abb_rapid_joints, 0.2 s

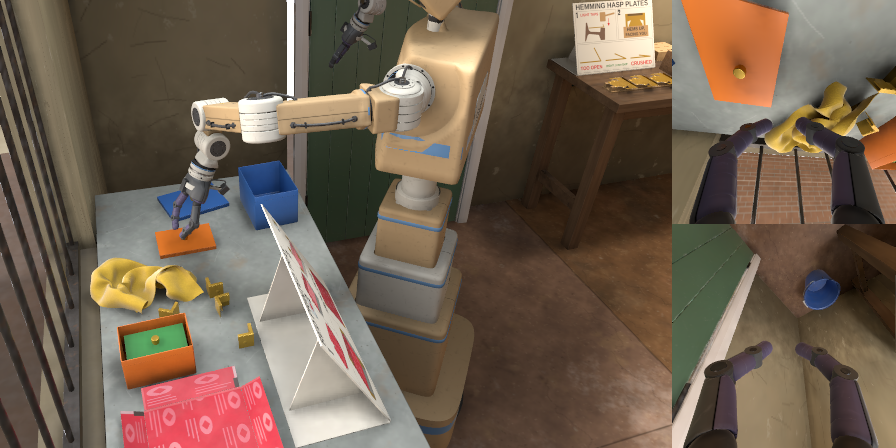R joints 120 73 -107 131 -77 -11 59, 396 -396 241, 48 0 -88, 4 100 2, 26, tips 0 -22 146, 0 21 147. L joints 90 37 -109 74 -71 -22 92, 507 433 93, 26 35 -90, -80 60 0, 26, tips 0 22 146, 0 -21 146. Torso joints 519. Base. Camera -209 1473 1018, 23 -77 -59, -95 -32 5
T_ROB_R: MoveAbsJ [119.9,73.3,-107.1,130.5,-77.1,-10.9,58.6], vmax, fine, tool0;
T_ROB_R: g_MoveTo 26.5;
T_ROB_R: Set_thumb [0.0,-21.9,146.4];
T_ROB_R: Set_index [0.0,21.2,146.9];
T_ROB_L: MoveAbsJ [90.2,37.1,-109.4,74.4,-71.3,-21.6,91.7], vmax, fine, tool0;
T_ROB_L: g_MoveTo 26.5;
T_ROB_L: Set_thumb [0.0,21.7,145.7];
T_ROB_L: Set_index [0.0,-21.4,146.3];
Set_torso [519.4];
Set_base [0.0,0.0,0.0];

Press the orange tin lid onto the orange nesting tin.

T_ROB_R: MoveAbsJ [119.4,73.4,-107.5,130.6,-76.4,-11.5,58.4], vmax, fine, tool0;
T_ROB_R: g_MoveTo 26.3;
T_ROB_R: Set_thumb [0.0,-21.6,146.0];
T_ROB_R: Set_index [0.0,21.1,146.9];
T_ROB_L: MoveAbsJ [87.3,27.7,-109.1,66.0,-70.9,-20.8,93.7], vmax, fine, tool0;
T_ROB_L: g_MoveTo 26.3;
T_ROB_L: Set_thumb [0.0,20.9,145.7];
T_ROB_L: Set_index [0.0,-20.8,146.2];
Set_torso [522.8];
Set_base [0.3,0.0,0.0];
